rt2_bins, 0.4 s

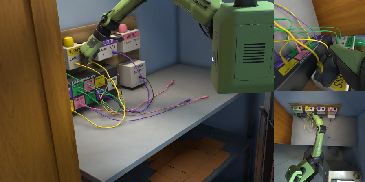R 609 -515 1040, 36 -56 -74, 60 75 -27, 1, tips 20 35 104, 19 58 108, 6 45 62, -10 43 55. Base. Camera 303 958 1455, 6 -93 -36, -100 -4 -6

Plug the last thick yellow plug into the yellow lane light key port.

0 128 128 128 127 127 129 246 128 109 139 125 147 141 128 128 128 128 128 128 128 128 128
